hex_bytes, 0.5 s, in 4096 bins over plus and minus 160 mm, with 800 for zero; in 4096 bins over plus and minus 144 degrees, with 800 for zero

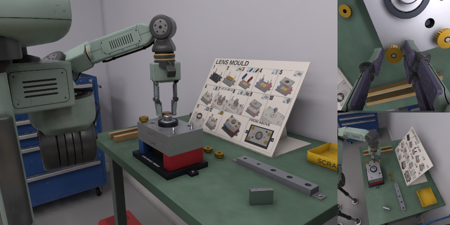R -15 204 848, 0 100 0, -97 0 -24, 34. Base. Camera 1188, -1 24 97, 100 4 0

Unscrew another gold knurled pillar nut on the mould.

800800800801803A8CCEB800800800
